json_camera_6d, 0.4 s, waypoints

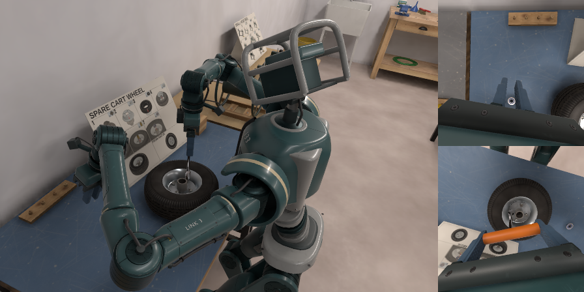R -93 -12 1092, -10 82 57, 6 57 -82, 100. L -341 134 906, -42 72 55, 52 -31 79, 17. Base. Camera 844, 10 -82 -56
{"right": {"position": [-0.093, -0.012, 1.092], "rotation": [0.993, 0.047, 0.108, 0.062, 0.574, -0.817], "gripper": 0.100}, "left": {"position": [-0.341, 0.134, 0.906], "rotation": [-0.743, -0.621, 0.248, 0.523, -0.308, 0.795], "gripper": 0.017}, "base": [0.000, 0.000, 0.000]}

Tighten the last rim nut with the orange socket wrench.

{"right": {"position": [-0.094, -0.008, 1.095], "rotation": [0.993, 0.046, 0.110, 0.064, 0.572, -0.818], "gripper": 0.090}, "left": {"position": [-0.341, 0.133, 0.906], "rotation": [-0.743, -0.622, 0.248, 0.523, -0.307, 0.795], "gripper": 0.017}, "base": [0.000, 0.000, 0.000]}
